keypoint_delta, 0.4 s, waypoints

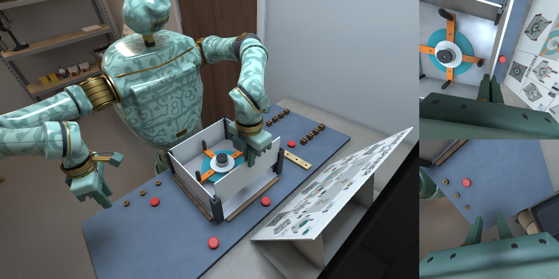R -339 453 332, 0 100 0, 31 0 -95, 30. L 54 462 426, 0 100 0, 61 0 -79, 3. Base. Camera 1452, -9 65 76, 99 13 0

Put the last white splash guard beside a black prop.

R501500500499499500499499501 L500556500498500504503500497 B500500500
